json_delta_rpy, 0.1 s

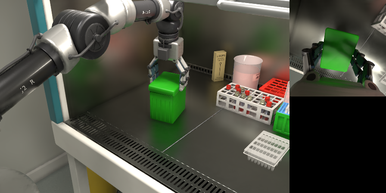R 473 528 131, 3 13 -99, 87 -49 -4, 94. Camera 374 -407 562, 1 89 -46, 100 -3 -3

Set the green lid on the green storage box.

{"arm": {"position": {"x": -0.4, "y": 0.7, "z": -1.3}, "grip": 0.70}}
